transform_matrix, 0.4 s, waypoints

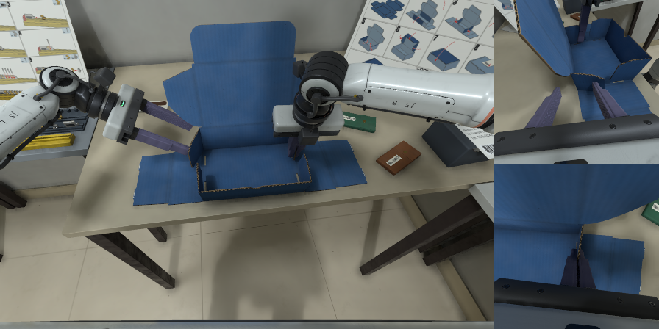R 527 -116 827, 25 0 -97, 3 -100 1, 2. L 550 150 854, 4 -81 -59, -100 -5 0, 70. Base. Head 0 54. Camera 143 0 1297, 59 0 -81, 0 -100 0
right matrix: 0.968 0.034 0.248 0.527 0.035 -0.999 0.000 -0.116 0.248 0.008 -0.969 0.827; gripper: 0.002
left matrix: 0.028 -0.999 0.042 0.550 -0.587 -0.050 -0.808 0.150 0.809 -0.002 -0.588 0.854; gripper: 0.070
base: 0.000 0.000 0.000
head: -0.001 0.941

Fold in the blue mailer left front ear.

right matrix: 0.935 0.034 0.354 0.524 0.033 -0.999 0.009 -0.117 0.354 0.003 -0.935 0.817; gripper: 0.000
left matrix: 0.028 -0.999 0.041 0.550 -0.587 -0.050 -0.808 0.150 0.809 -0.002 -0.588 0.854
